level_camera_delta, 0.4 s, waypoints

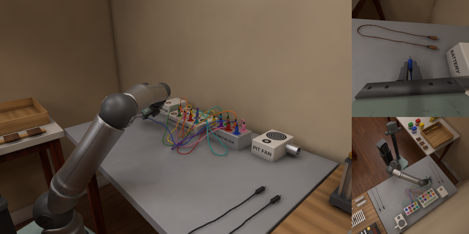R -164 429 1105, -43 70 57, 72 -12 69, 11. Base. Camera 469, -1 37 93, 100 3 0

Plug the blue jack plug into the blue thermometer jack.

R520447482486472413489 B500500500
